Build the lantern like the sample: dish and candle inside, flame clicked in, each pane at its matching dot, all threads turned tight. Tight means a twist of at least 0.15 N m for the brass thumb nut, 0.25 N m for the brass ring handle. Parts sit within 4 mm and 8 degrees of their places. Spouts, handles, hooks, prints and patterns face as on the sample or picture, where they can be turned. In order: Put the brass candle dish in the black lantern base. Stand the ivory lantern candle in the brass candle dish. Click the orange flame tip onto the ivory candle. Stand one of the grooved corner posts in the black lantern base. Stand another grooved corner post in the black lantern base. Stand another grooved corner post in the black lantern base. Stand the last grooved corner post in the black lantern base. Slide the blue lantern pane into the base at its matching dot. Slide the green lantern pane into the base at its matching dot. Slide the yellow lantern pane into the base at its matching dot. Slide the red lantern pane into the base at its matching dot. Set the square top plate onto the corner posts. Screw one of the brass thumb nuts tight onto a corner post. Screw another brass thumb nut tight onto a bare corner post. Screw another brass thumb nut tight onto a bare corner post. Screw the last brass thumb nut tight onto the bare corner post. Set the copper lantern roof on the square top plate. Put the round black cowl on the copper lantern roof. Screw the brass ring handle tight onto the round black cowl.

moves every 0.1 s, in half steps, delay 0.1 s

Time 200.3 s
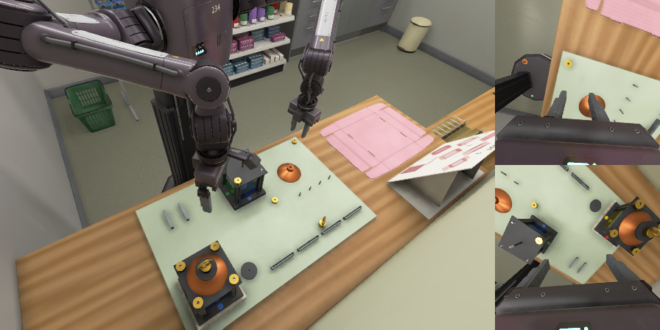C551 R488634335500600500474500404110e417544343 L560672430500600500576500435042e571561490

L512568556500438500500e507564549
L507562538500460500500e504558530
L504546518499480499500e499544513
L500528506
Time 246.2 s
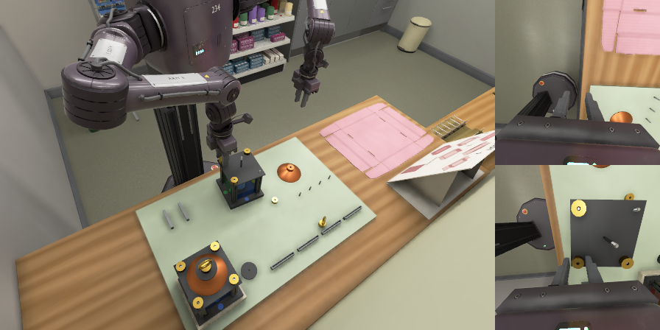C551 R489664384500600500563500422029e440566337 L565664466500600500551500414029e563568534

R499500501499386499500
R497500500500386500500e503486503
R497498500500384500500
R497498500500384500500e507482504
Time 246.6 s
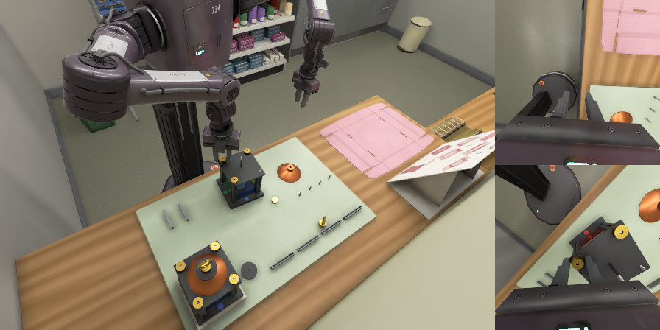C551 R489664384500600500600500499029e441563338 L565664466500600500551500414029e563568534

R497500500500386500500
R497500500500386500500
R497498500500386500500e506482506
R499498501500386500500
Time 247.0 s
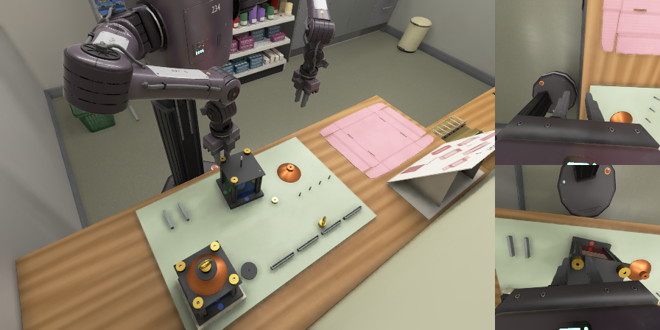C551 R489664384499600500564500577029e443560339 L565664466500600500551500414029e563567534

R497500500500384500500e501506499
R497498500501384499500
R497498500500386500500
R497500500500386500500e503502500
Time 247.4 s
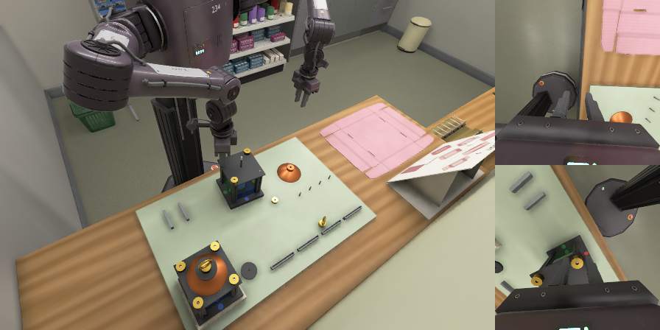C551 R489664384500600500481500598029e443558339 L565664466500600500551500414029e563567534

R499500501500386500500
R497500500500386500500
R497498500500384500500
R497498500500384500500e496510496
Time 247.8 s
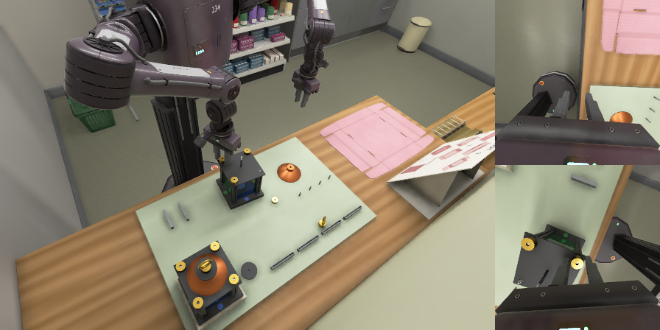C551 R489664384499600500412500547029e444558340 L565664466500600500551500414029e563567534

R497500500500386500500
R499500499500386500500
R499498499500394500488
R499498501500434500500
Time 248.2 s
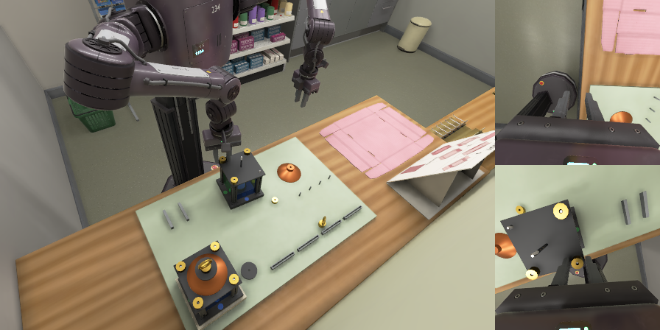C551 R489664384500600499407500462029e444558339 L565664465500600500551500414029e563567534

R497500503500478500500
hold
R497500500
hold
R497500500500500500495
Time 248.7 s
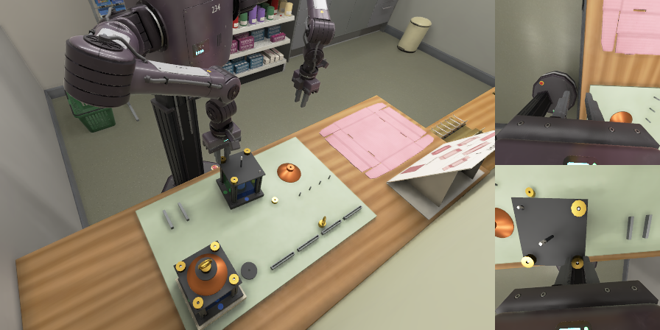C551 R489664384500600499416499445021e444557340 L565664466500600500551500414029e563567534

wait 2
R497500500501550499500
R497500500501598499500
R497500500500614500500e494512494
R497500500500614500500
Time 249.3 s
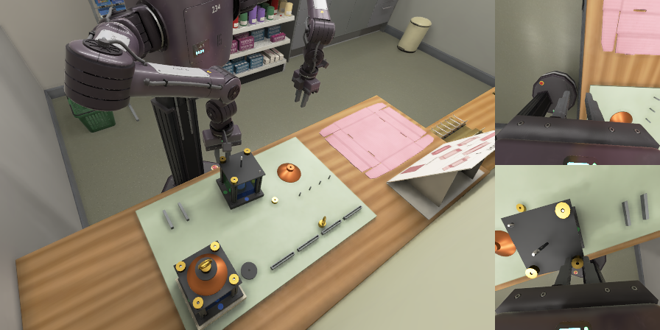C551 R489664384500600499402499479021e443559339 L565664466500600500551500414029e563567534

R497500500500614500500
R497500500500616500500
R497500500499616499500e494512494
R497498500499614499500
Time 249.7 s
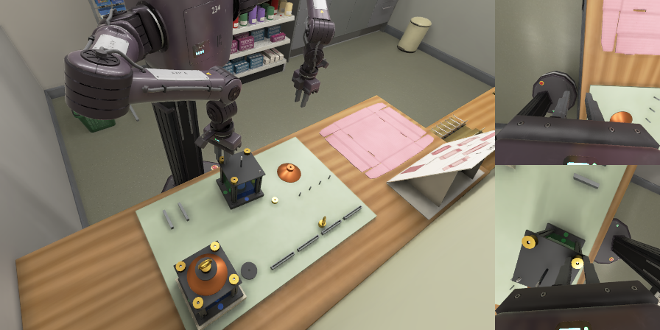C551 R489664384499600500422499563021e442562338 L565664466500600500551500414029e563568534

R496498501500614500500
R496498501500614500500e497510497
R496498501500614500500
R496498501500616500500
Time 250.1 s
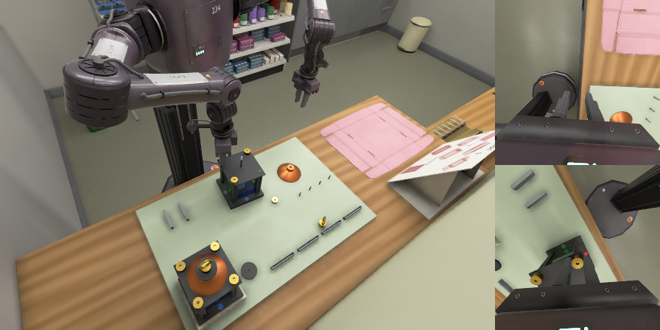C551 R489664384499600501499499600021e441565337 L565664465500600500551500414029e563568534

R496498501500616500500
R496498501500614500500e501508501
R496498501500614500500
R496498501500616500500
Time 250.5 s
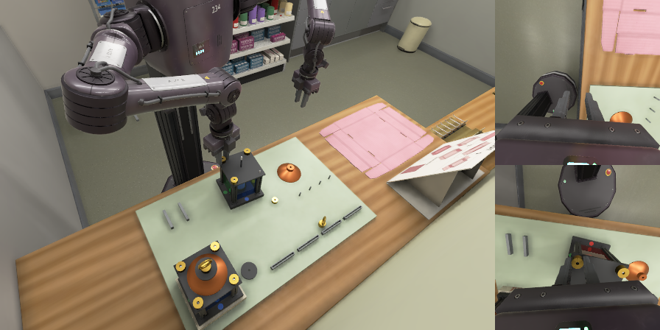C551 R489664384500600501577499564021e439568337 L565664465500600500551500414029e563567534

R497498503500614500500e504500501
R497498503500614500500e510486504
R497498503500614500500
R497498503500614500500
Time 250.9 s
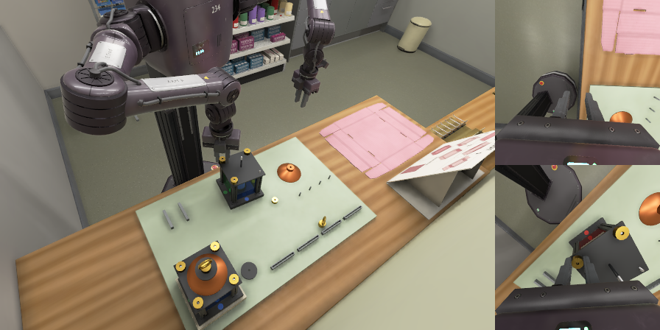C551 R489664384501600500598499481021e439568337 L565664465500600500551500414029e563567534

R499498501500614500500e503508500
R499498501501616501500e510488504
R499498501501616501500e504486501
R499498501500616500500
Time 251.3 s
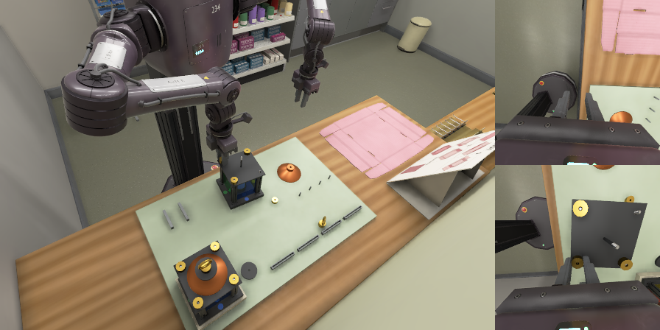C551 R489664384501600500547499412021e439568337 L565664465500600500551500414029e563567534

R499498501500614500500e501510499
R497498500500606500510
R497498500500566500508
R497498500500524500500
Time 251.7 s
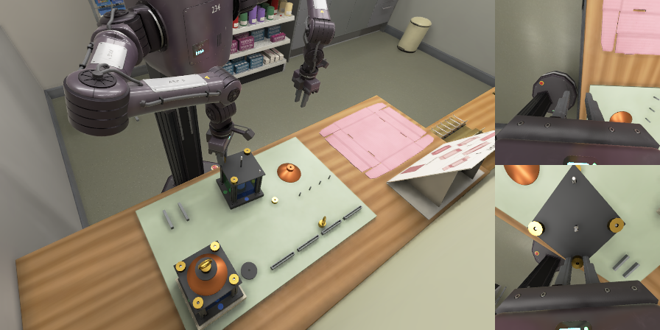C551 R489664384500600499464499407021e440570336 L565664465500600500551500414029e563567534

hold
hold
hold
R497498500500492500500
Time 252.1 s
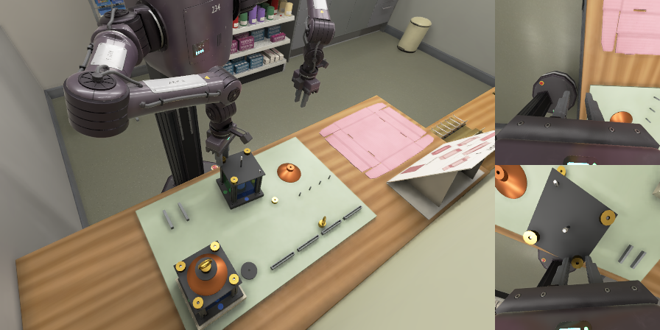C551 R489664384500600499455499411029e440570336 L565664466500600500551500414029e563567534

R497498500500450500500
R499500501500406500500e504488501
R499500501500388500500
R497498500500386500500e503486503
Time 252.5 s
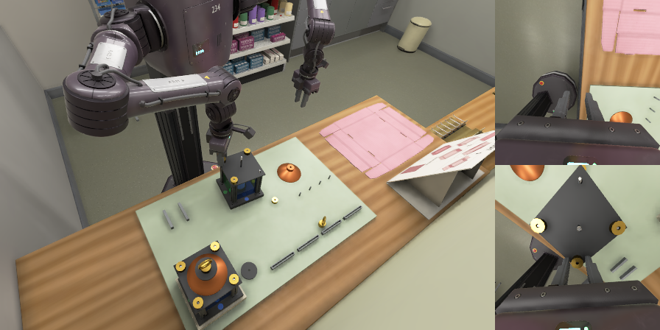C551 R489664384500600499491499400029e440569337 L565664466500600500551500414029e563567534

R497500500500386500500
R499500501500386500500
R497498500500384500500e503484503
R497498500500384500500
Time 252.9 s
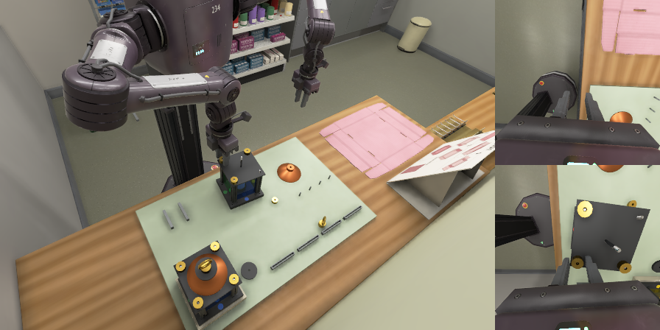C551 R489664384500600500571500429029e440567337 L565664466500600500551500414029e563568534

R499498501500386500500
R497500500500386500500e507484504
R497500500500386500500
R497498500500386500500
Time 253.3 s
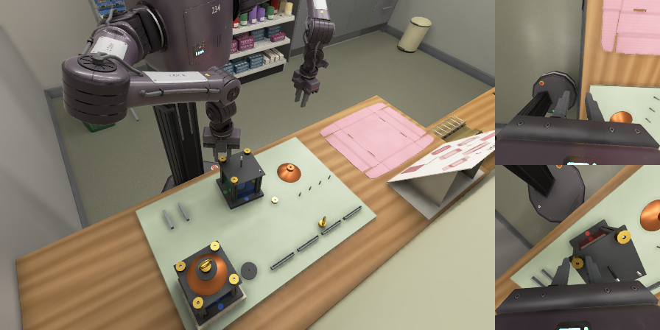C551 R489664384500600500599500510029e441563338 L565664466500600500551500414029e563568534

R497500500500384500500e507486504
R497500500500384500500
R499498501500386500500
R499498501500386500500e509482506
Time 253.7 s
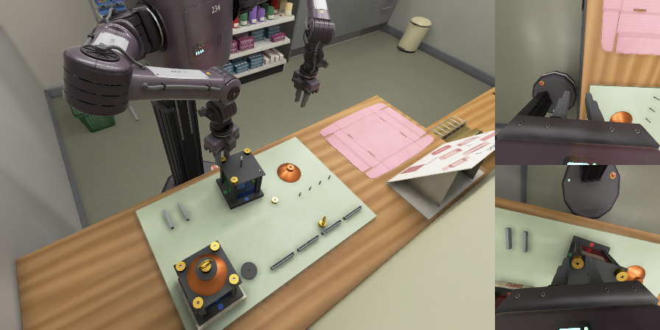C551 R489664384499600500555500584029e443560339 L565664466500600500551500414029e563568534

R497498500501384499500
R497500500500386500500e496504496
R497500500500386500500
R497500500500386500500
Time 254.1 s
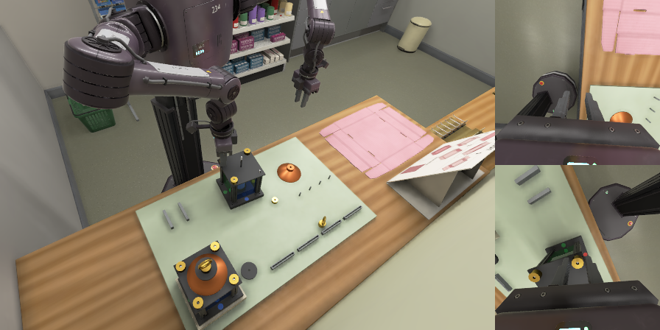C551 R489664384500600500470500595029e443558339 L565664466500600500551500414029e563568534

R497498500500386500500e497502497
R497498500500384500500
R497500500500384500500
R497500500500386500500
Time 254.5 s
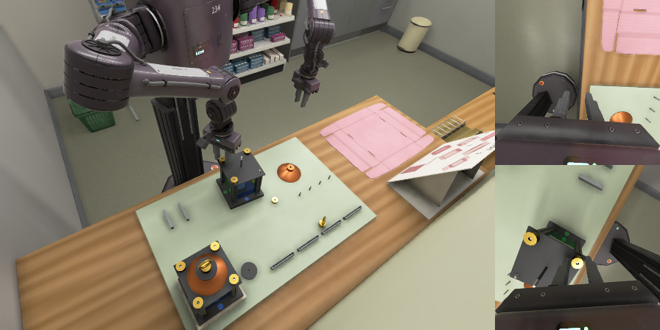C551 R489664384500600500407500537029e443558339 L565664466500600500551500414029e563568534

R499498501500386500500
R499498501500392500483
R497500500500434500500
hold
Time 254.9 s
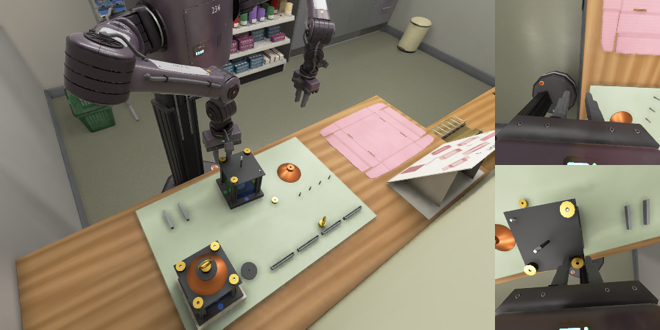C551 R489664384500600499411500453029e444556340 L565664466500600500551500414029e563568534

R497498500500498500500
hold
hold
hold
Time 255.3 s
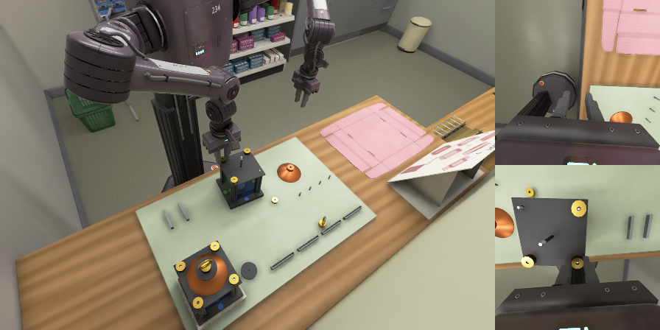C551 R489664384500600499416500445021e444555340 L565664466500600500551500414029e563568534

hold
R497498500500546500500e501502499
R497498500500592500500
R497498500500606500500
R497498500500608500500
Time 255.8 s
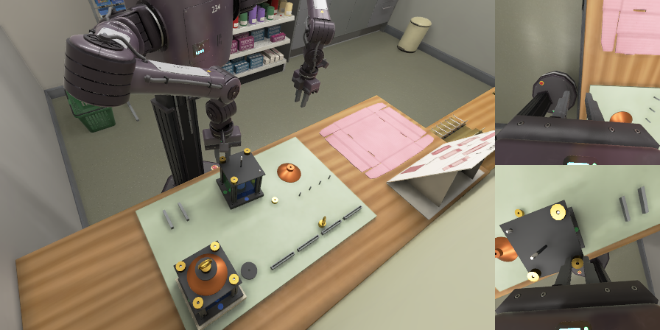C551 R489664384500600499401500487021e444557340 L565664466500600500551500414029e563567534

R497498500500608500500e496512496
R497498500500606500500
R497498500500608500500
R497498500500608500500e496512496
